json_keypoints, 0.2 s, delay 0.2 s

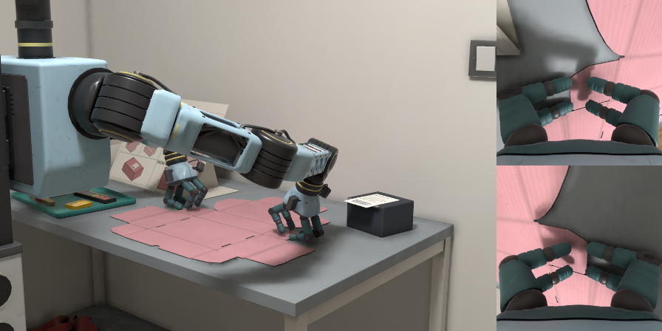R 595 -156 -2, 0 36 -93, 1 -93 -36, 17, tips 19 -17 109, 19 16 109, -19 16 109, -19 -17 109. L 592 191 -3, 1 -35 -94, 1 -94 35, 16, tips 19 17 109, 19 -16 108, -19 -16 108, -19 16 109. Base. Camera -595 -1122 485, 72 67 -20, 68 -73 0
{"right": {"points": [594.7, -199.3, 109.8, 594.5, -139.2, 4.4, 594.8, -173.5, -8.8], "thumb": [18.6, -16.9, 109.4], "index": [18.6, 16.1, 108.6], "middle": [-18.6, 16.1, 108.5], "ring": [-18.6, -16.7, 109.1]}, "left": {"points": [591.4, 232.5, 109.4, 592.6, 173.5, 3.4, 592.3, 207.5, -9.3], "thumb": [18.6, 16.5, 109.0], "index": [18.6, -15.9, 108.2], "middle": [-18.6, -15.8, 108.0], "ring": [-18.6, 16.5, 108.8]}, "base": [0.0, 0.0, 0.000]}

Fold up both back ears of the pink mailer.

{"right": {"points": [594.7, -194.8, 113.2, 594.6, -131.3, 9.5, 595.3, -167.2, -5.2], "thumb": [18.6, -17.0, 109.5], "index": [18.6, 18.1, 110.5], "middle": [-18.6, 17.4, 109.8], "ring": [-18.6, -16.7, 109.2]}, "left": {"points": [591.5, 228.0, 111.3, 592.5, 164.7, 7.5, 592.1, 200.6, -7.2], "thumb": [18.6, 16.6, 109.1], "index": [18.6, -18.5, 110.6], "middle": [-18.6, -19.4, 110.6], "ring": [-18.6, 16.7, 109.0]}}
